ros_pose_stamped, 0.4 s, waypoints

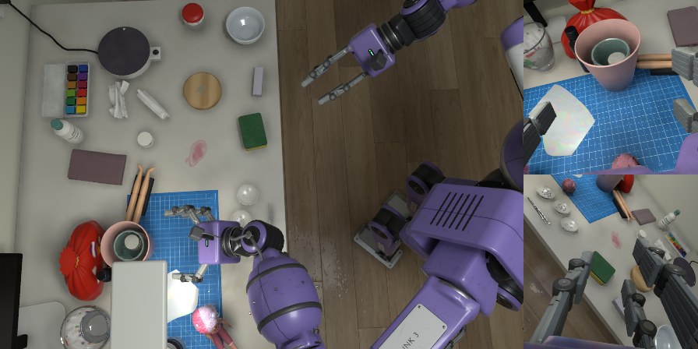R 500 113 1024, 29 79 -53, 94 -12 33, 42. L 508 590 919, 59 57 -57, 70 -71 0, 128. Camera 339 465 1919, 13 -13 -98, -73 -68 -1
right_pose: {position: {x: 0.5004, y: 0.1125, z: 1.0240}, orientation: {x: -0.604, y: -0.633, z: -0.444, w: 0.192}}
right_gripper: {position: 0.0424}
left_pose: {position: {x: 0.5082, y: 0.5895, z: 0.9192}, orientation: {x: -0.821, y: -0.334, z: -0.428, w: 0.176}}
left_gripper: {position: 0.1280}

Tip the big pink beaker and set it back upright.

finished: true
